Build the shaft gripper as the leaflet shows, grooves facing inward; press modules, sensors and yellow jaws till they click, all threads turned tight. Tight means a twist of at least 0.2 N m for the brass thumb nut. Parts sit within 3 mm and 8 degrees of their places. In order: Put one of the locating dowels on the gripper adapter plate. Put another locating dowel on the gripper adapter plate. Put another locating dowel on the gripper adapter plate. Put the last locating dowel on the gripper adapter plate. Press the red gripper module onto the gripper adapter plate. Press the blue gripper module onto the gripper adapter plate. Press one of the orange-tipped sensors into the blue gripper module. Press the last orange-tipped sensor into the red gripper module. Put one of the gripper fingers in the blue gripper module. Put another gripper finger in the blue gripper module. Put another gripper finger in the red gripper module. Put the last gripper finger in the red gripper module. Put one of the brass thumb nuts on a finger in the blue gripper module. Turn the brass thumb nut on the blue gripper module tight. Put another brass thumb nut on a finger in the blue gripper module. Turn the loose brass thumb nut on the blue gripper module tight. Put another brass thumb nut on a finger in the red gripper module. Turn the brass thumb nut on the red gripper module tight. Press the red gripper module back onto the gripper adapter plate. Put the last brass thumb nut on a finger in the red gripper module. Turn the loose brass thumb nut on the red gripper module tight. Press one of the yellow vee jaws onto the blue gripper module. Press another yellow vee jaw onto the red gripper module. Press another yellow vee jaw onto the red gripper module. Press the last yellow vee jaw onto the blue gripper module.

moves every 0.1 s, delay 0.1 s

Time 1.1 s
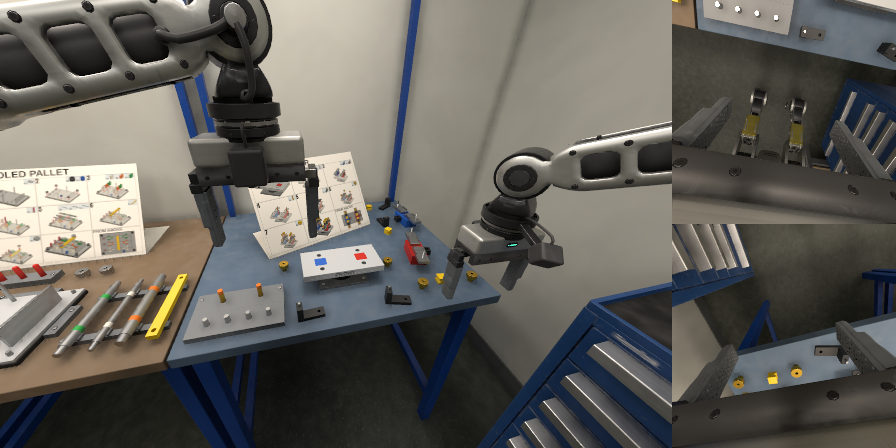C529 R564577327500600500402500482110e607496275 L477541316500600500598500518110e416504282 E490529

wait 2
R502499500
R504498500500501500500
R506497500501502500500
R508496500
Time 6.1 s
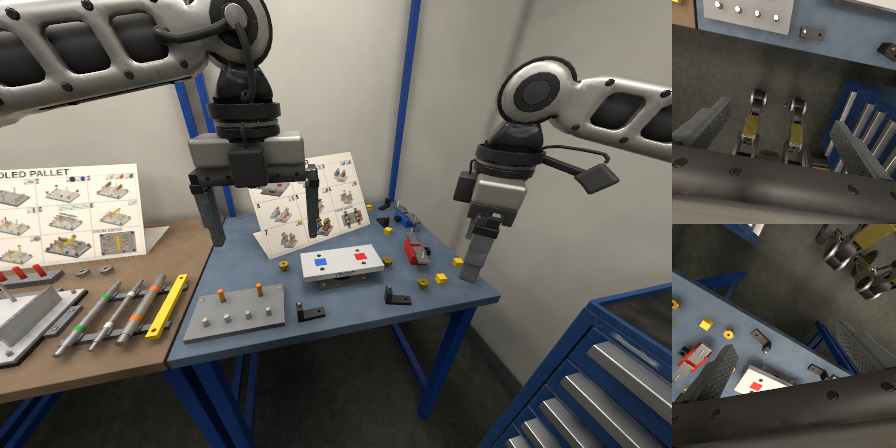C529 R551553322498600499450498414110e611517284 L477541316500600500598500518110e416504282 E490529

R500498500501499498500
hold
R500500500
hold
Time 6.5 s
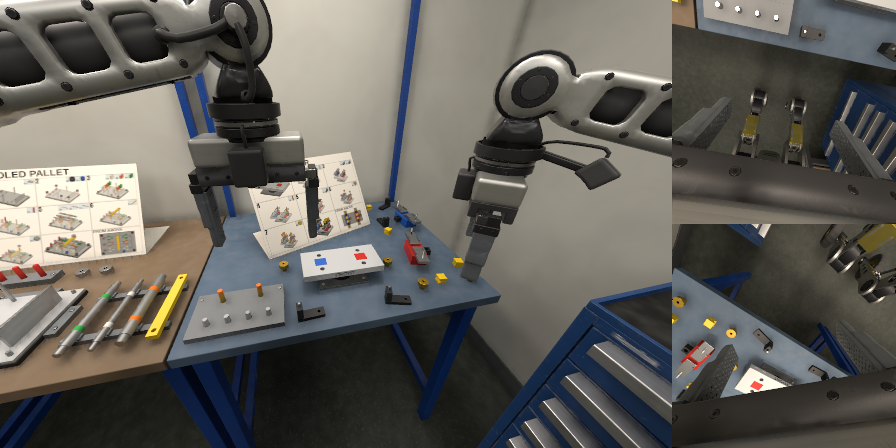C529 R552552322500600500451500413110e610515285 L477541316500600500598500518110e415504281 E490529

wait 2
B500500495
B501500483
B501500468
R501500500 B502500454
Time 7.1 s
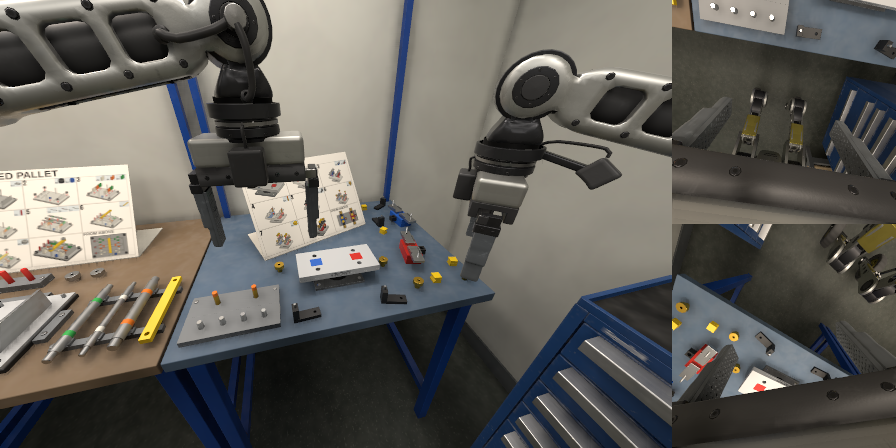C529 R552552322500600500451500413110e610515286 L477541316500600500598500518110e415504280 E490529

L502500500 B502500443
R501500500 B502500435
B502500430
R501500499 B503500427
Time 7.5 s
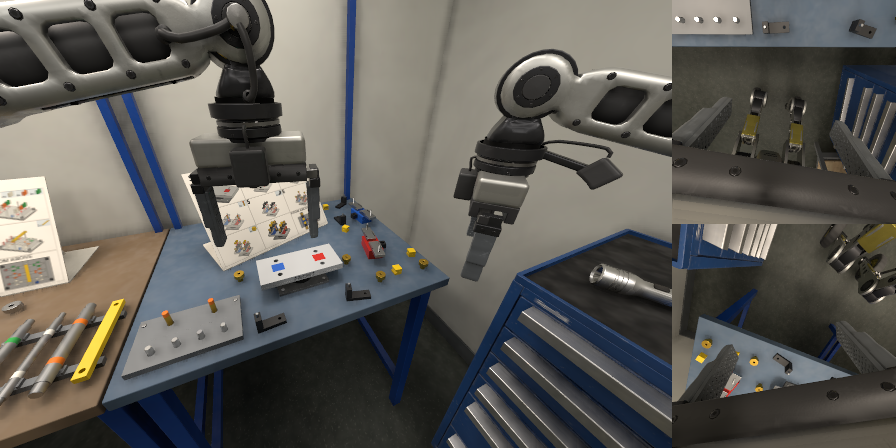C529 R552552322500600500451500413110e609515287 L477541316500600500598500518110e414504279 E490529

B503500429
B502500435
B502499443
B502499454
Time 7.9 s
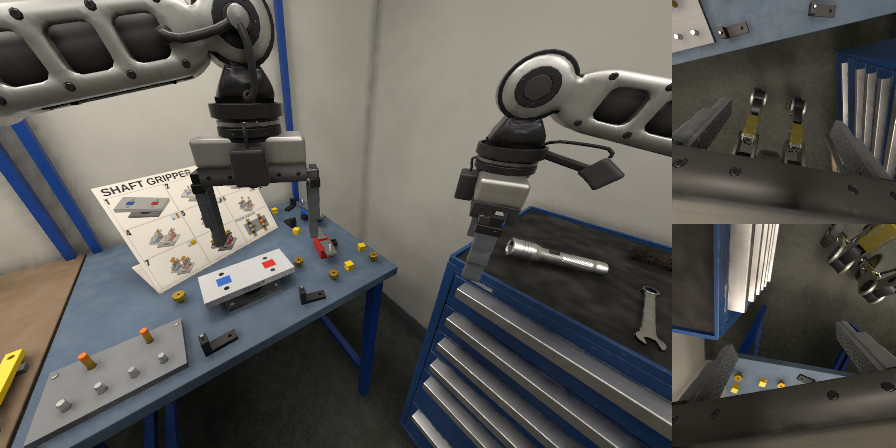C529 R552552322500600500451500413110e609515286 L477541316500600500598500518110e414504280 E490529

B501500467
R499500501 L499500500 B500500482
L498500499 B503500495
R498500501 B511500501
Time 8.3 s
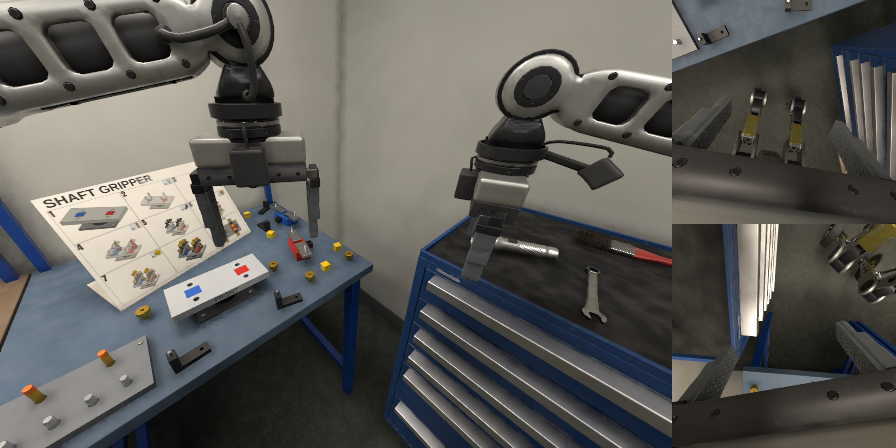C529 R552552322500600500451500413110e611515285 L477541316500600500598500518110e416504282 E490529

B523500501
B536500500
B547500500
R500501501 B555500499
